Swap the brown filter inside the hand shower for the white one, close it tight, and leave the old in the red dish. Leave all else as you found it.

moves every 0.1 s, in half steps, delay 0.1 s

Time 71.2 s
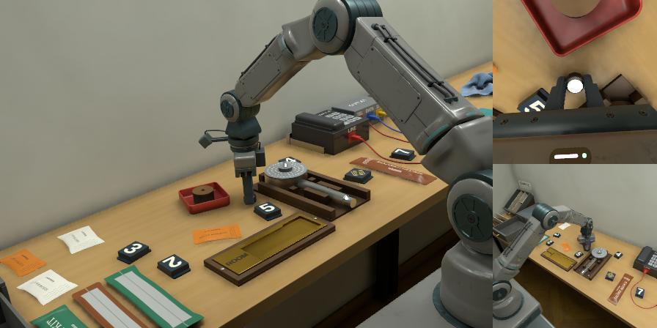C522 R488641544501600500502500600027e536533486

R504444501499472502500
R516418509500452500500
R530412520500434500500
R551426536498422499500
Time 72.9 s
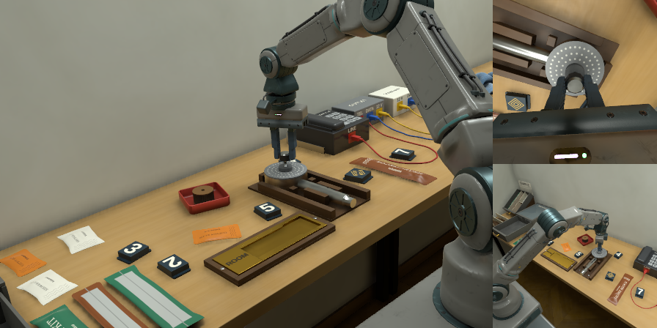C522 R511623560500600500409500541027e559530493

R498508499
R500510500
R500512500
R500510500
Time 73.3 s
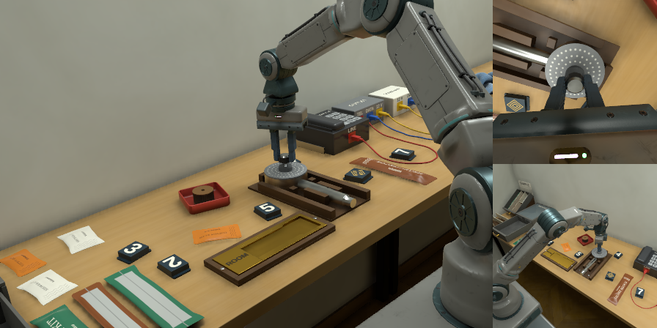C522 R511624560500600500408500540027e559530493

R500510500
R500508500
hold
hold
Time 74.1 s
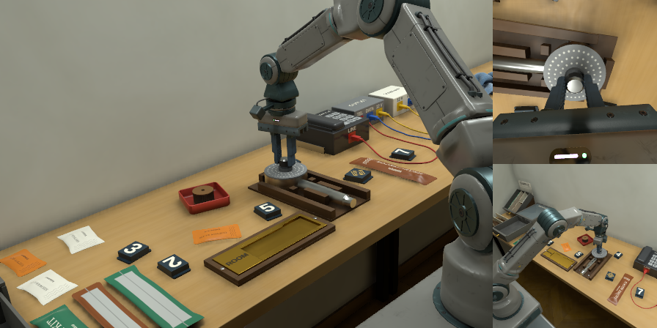C522 R511626560500600500425500566027e556530493

R500502497500610500500
R498502499502610501500
R498502499502610501500
R498502499500610503500
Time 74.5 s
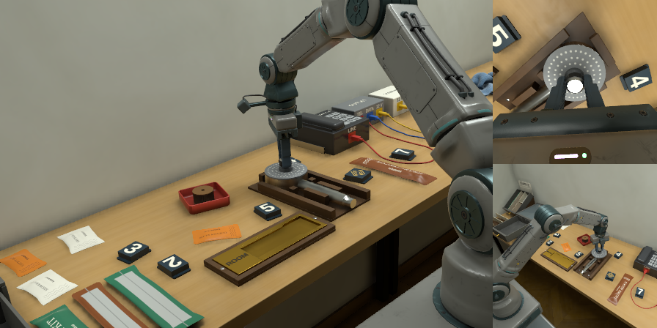C522 R511626560500600500506500600027e549529489

R500502500500610503500
R500502497502610501500
R500502497502610501500
R500502497502610501500
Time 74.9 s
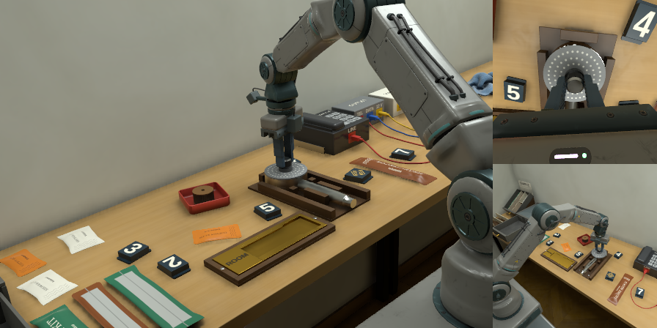C522 R511626560500600500569500572027e545528487

R498504499499610502500
R497504497499610502500
R497504497500610503500
R497504497502610501500
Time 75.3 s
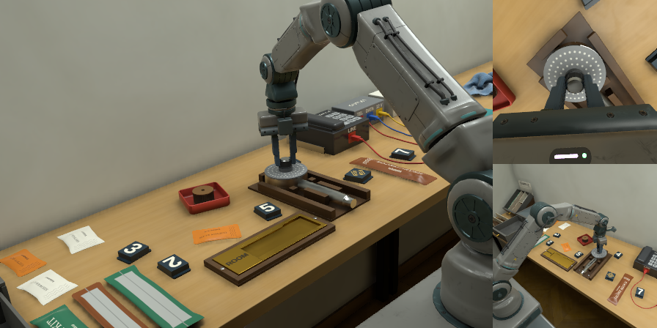C522 R511626560500600500600500500027e539529485

R497504497500610500500
R497504497499608502500
R495504496500608503500
R495504496502610501500
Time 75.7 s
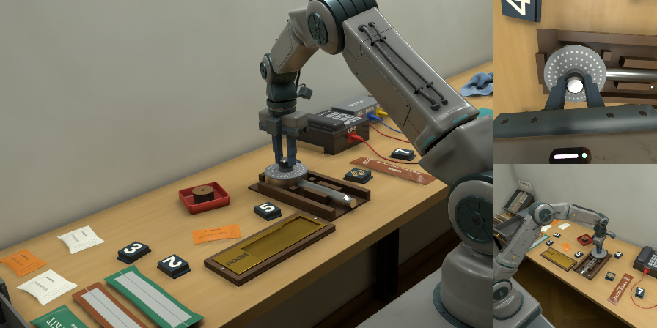C522 R512626560500600500569500428027e533530482

R495504496500610500500
R494504498499610502500
R494504498499610502500
R494504498502610501500
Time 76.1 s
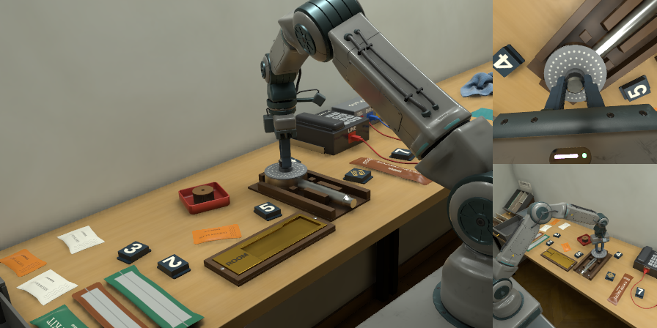C522 R512626560500600500496500400027e528532480

R494504498502610501500
R494504498500602500500
R494504498500564500500
R496504499500524500500
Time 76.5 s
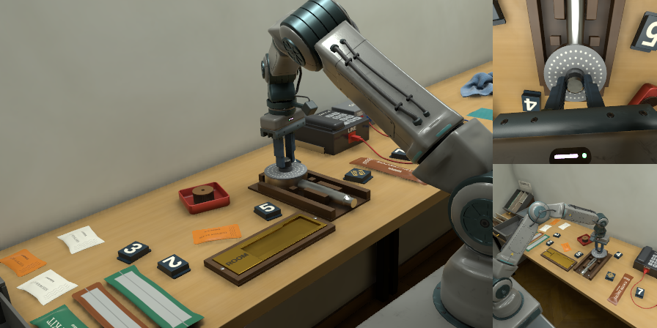C522 R512626560500600500426500433027e522535477

hold
hold
R500500500500500500500
hold
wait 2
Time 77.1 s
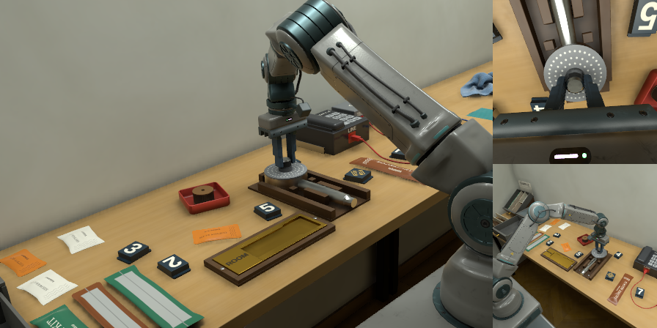C522 R512626560500600500419500442027e521536477

R498500499500498500510
hold
hold
hold
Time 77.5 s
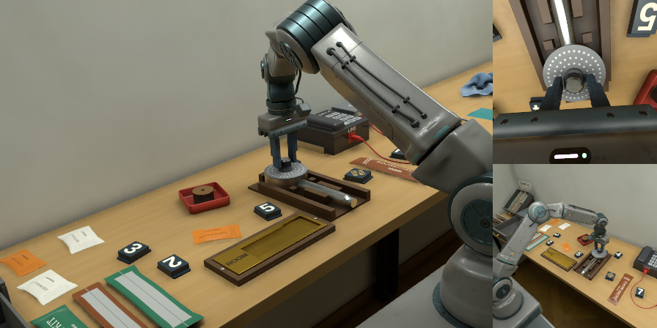C522 R511626560500600500419500441037e521535477

R502500501500498500500
R500502500500464500500
R497504497500422500500
R498502499500398500500
R499498502500394500500
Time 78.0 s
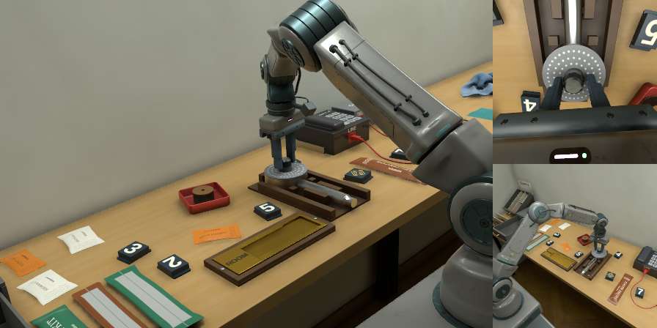C522 R511627559500600500438500421037e523535478

R500498500500394500500
R500500500500392500500
R502500501500392500500
R502500501500394500500
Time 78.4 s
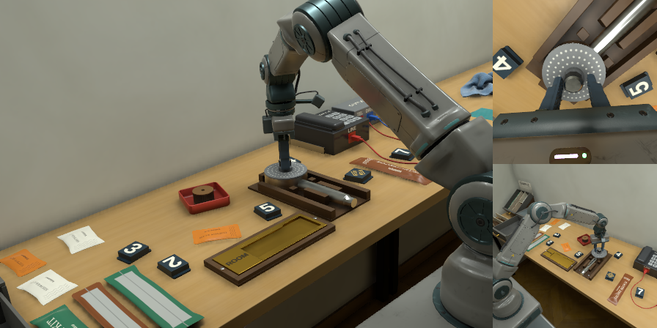C522 R511627559500600500512500401037e529532480

R500498500500394500500
R500498500500394500500
R500498500500394500500
R500500500498394499500
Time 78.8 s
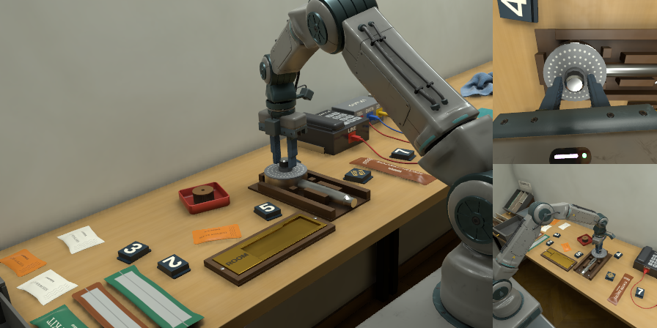C522 R511627560500600500578500438037e535530482

R500500500500392497500
R500500500501392498500
R500500500500394500500
R502498501498394499500
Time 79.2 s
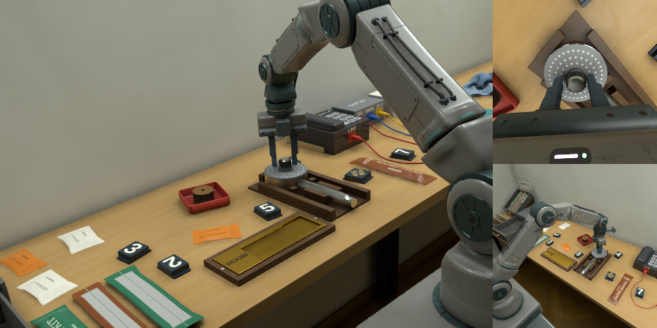C522 R511627559500600500599500512037e540529485

R502500501498394499500
R500500500500394500500
R501500498500394500500
R500498500500392500500
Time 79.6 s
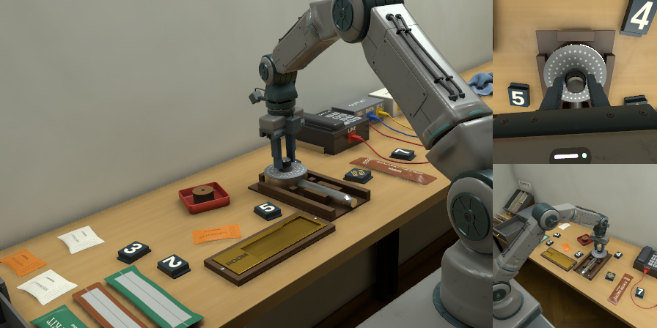C522 R511627560500600500554500584037e547528488

R500500500500392497500
R502500501500394497500
R500500500498394499500
R502500501498394499500
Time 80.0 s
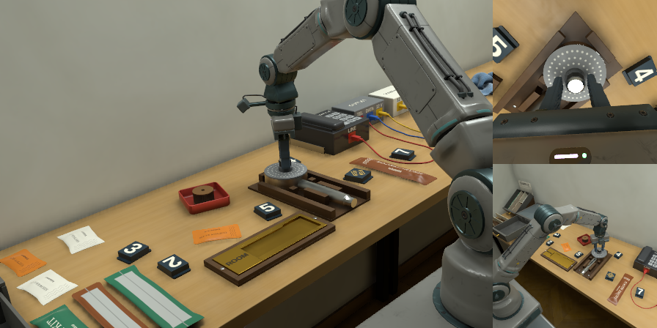C522 R511627559500600500488500599037e551529490

R500500500500394500500
R500500500500394500500
R500500500498392499500
R500500500498396499500
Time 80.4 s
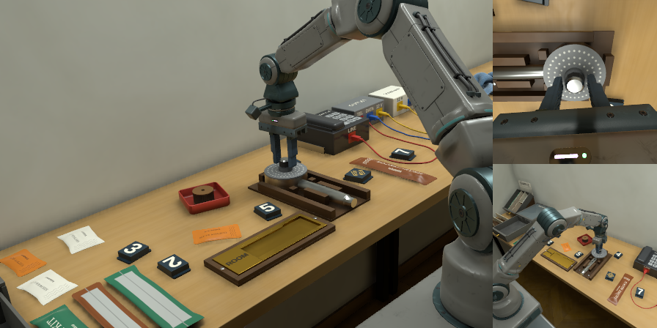C522 R511626560500600500416500554037e558531494

R500500500500428500500
R500500500500470500500
R500500500
R498500499500500500485
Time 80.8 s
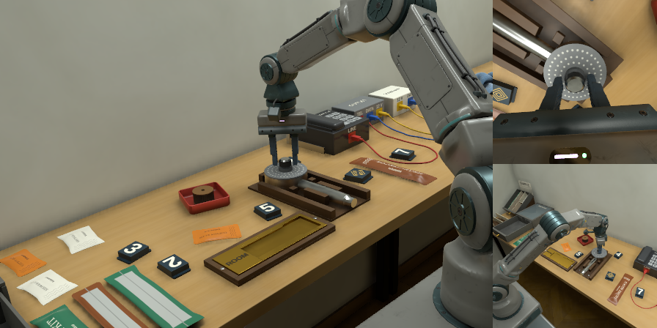C522 R511626560500600500401500515037e560532495

hold
hold
hold
R500500500500504500500
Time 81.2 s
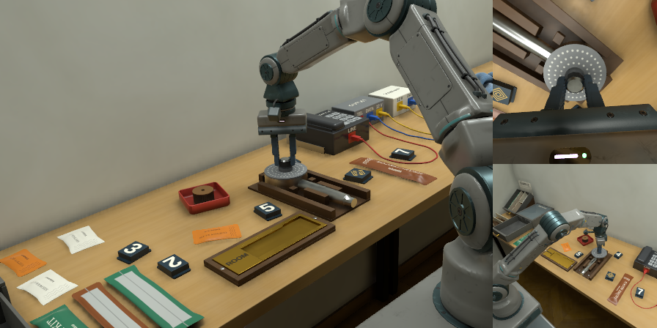C522 R511626559500600500401500515027e560532495

R500500500500536500500
R500500500500578500500
R500500500502600501500
R500500500502606501500
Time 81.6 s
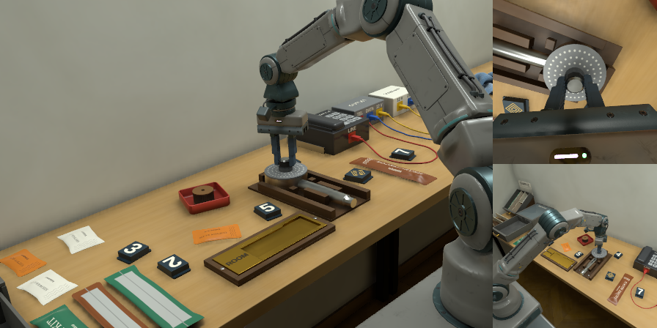C522 R511627560500600500413500550027e558531494

R500500500502608501500
R500500500502608501500
R498500499502606501500
R498500499502606501500
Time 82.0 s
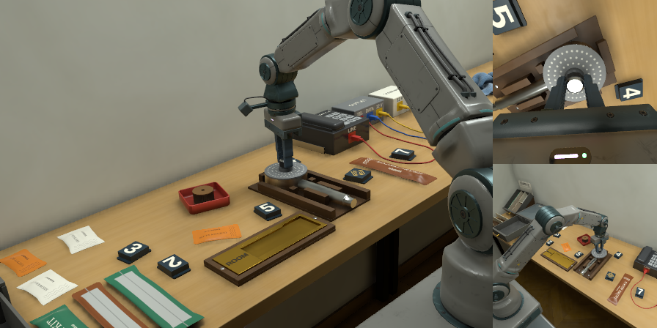C522 R511627560500600500474500596027e553530491

R500500500502606501500
R500500500502608501500
R498500499502608501500
R498500499502606501500
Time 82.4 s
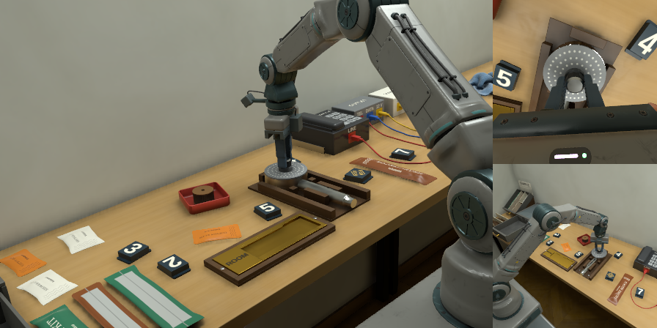C522 R511627560500600500550500587027e547529488

R498502499502606501500
R498502499502606501500
R498502499502606501500
R498502499499608502500
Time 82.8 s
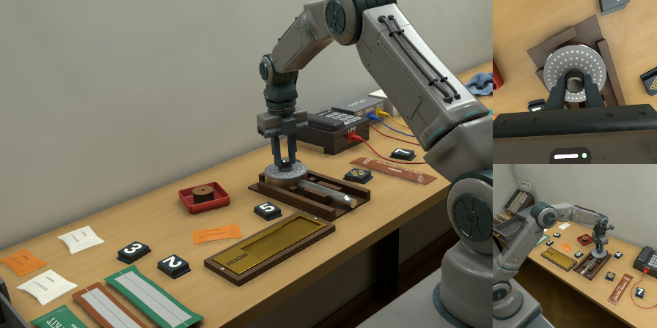C522 R511626560500600500596500527027e542529486

R498502499499608502500
R498502499500606500500
R497502497500606500500
R497502497500606500500
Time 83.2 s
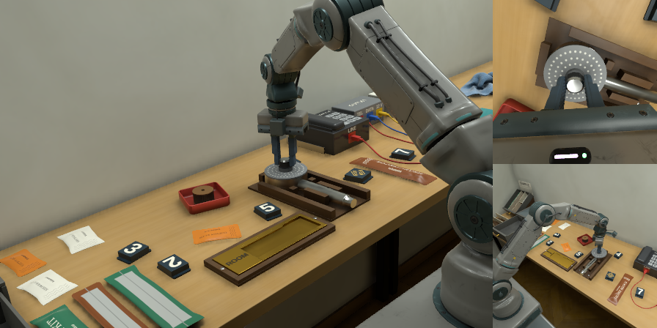C522 R511627560500600500587500451027e536529483

R497502497500606500500
R497502497500608500500
R497502497500608500500
R497502497499606502500
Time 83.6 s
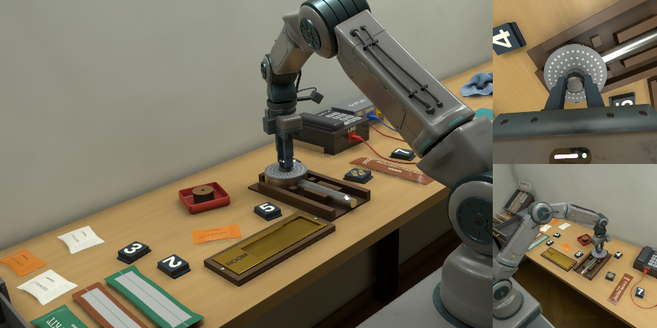C522 R511627560500600501526501403027e531531481

R497502497497606500500
R497502497497606500500
R495502496500606500500
R495502496500604500500
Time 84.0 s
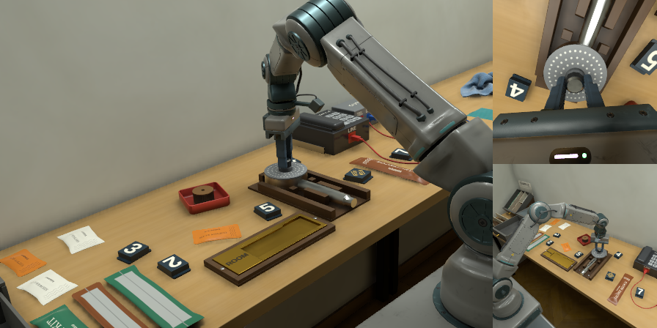C522 R511627560500600500451500413027e525533479

R497502497499572502500
R497502497497530500500
hold
hold
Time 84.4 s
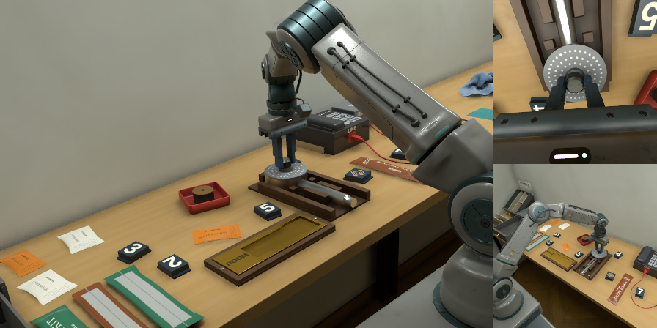C522 R511627560500600500419500441027e522535477

R500500500500500500500
hold
hold
hold
R500500500500500500500
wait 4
R500500500500500500510
hold
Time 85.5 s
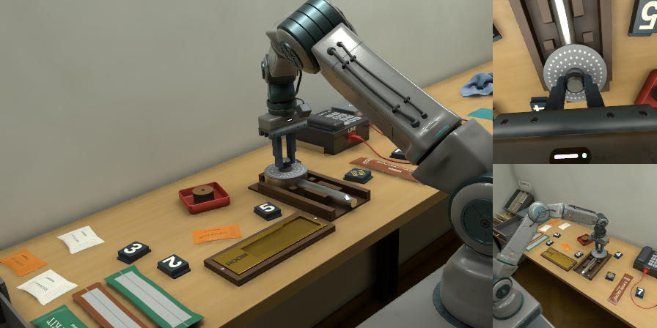C522 R511627560500600500419500442037e522535477

hold
hold
R500500500500478500500
R497500497500436500500
R497500497500406500500
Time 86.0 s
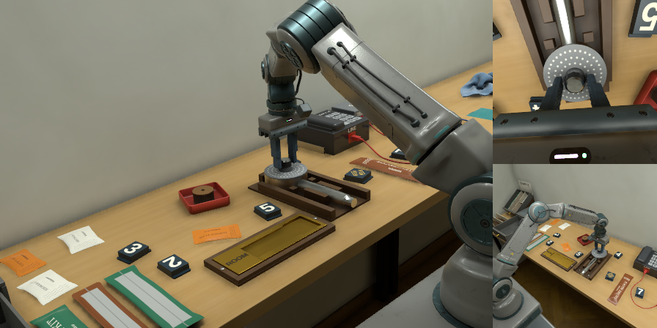C522 R511627560500600500422500437037e522535477

R500500497500396500500
R500500500500394500500
R502498501500392500500
R502498501500392500500
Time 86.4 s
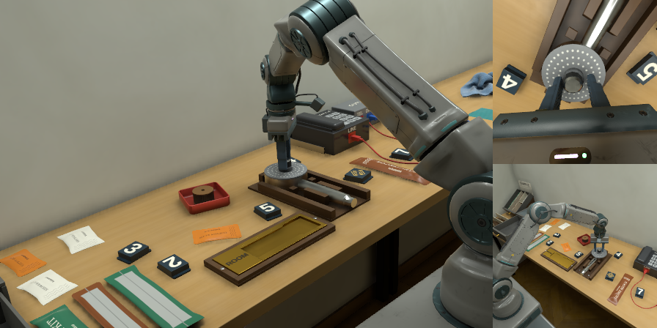C522 R511627559500600500484500401037e527532479

R500498500501394498500
R500500500501394498500
R500500500500394500500
R502500501498394499500
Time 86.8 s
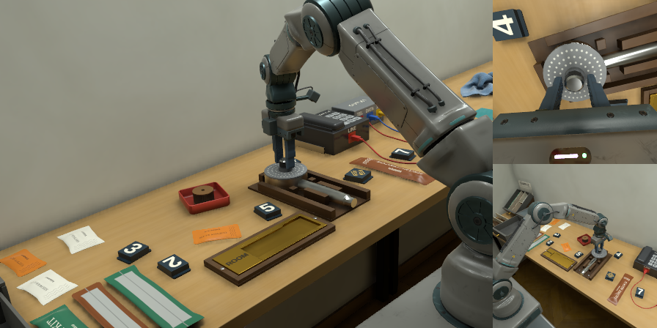C522 R511627560500600501559500419037e533530481

R500498500498392499500
R500498500500392500500
R500500500500394500500
R500500500501394498500
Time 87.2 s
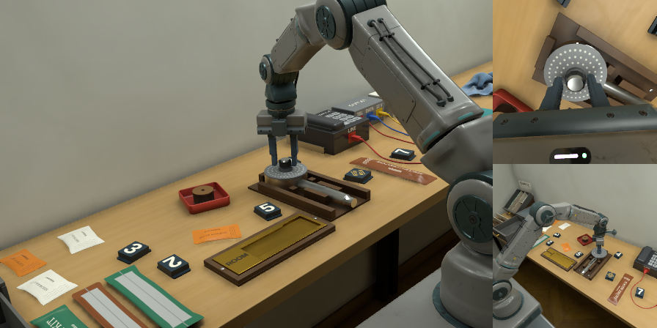C522 R511627560500600500599500485037e539529484

R500500500501394498500
R502498501498394499500
R502500501498394499500
R500500500498392499500
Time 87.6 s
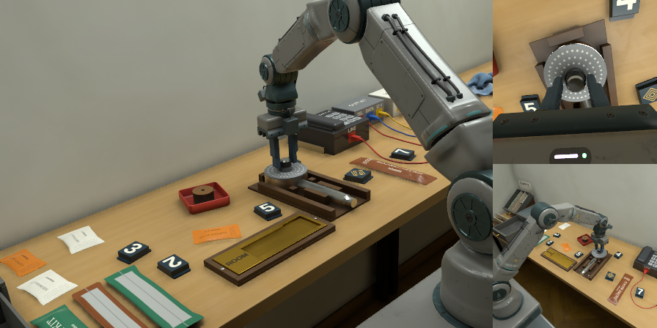C522 R511627560500600500581500558037e544528487

R500500497500392500500
R500500500500394500500
R502500501500394497500
R502498501500394497500
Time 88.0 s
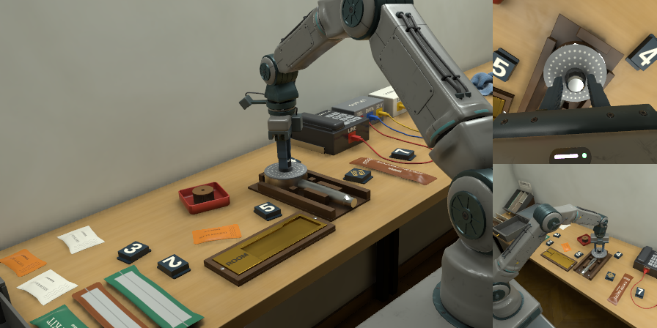C522 R511627559500600500516500599037e550529489

R500500500500394500500
R500500500500394500500
R500500500498392499500
R500500500498392499500
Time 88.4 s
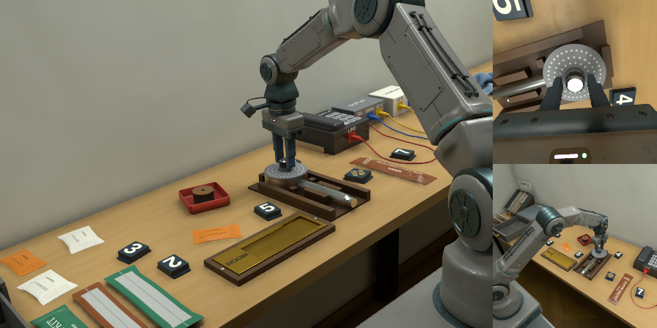C522 R511626560500600500442500581037e555530492

R502500501498394499500
R500500500501414498500
R498500499500454500500
hold
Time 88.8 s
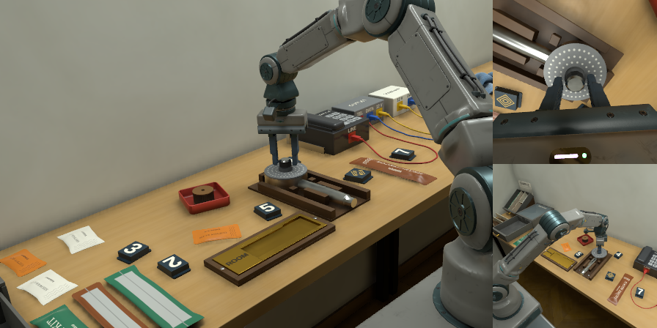C522 R511626560500600500402500521037e560532495

hold
R500500500500502500485
hold
hold
